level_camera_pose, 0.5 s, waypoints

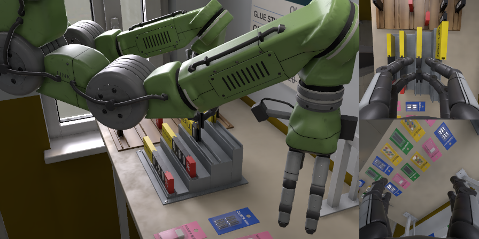R 185 378 480, 0 100 0, 39 0 92, 126, tips 18 -74 147, 18 74 147, -18 74 147, -18 -74 147. L 35 432 870, -10 96 27, 94 0 34, 22, tips 19 19 147, 18 -19 146, -18 -12 144, -18 13 145. Base. Camera 1429, -1 46 89, 100 2 0
R546595370500600500539500592126t500500500i500500500m500500500r500500500 L509608467490596527594500534022t500500500i500500500m500500500r500500500 B500500500

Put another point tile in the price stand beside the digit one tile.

L509610468490596527594500534022m500515493r500484492
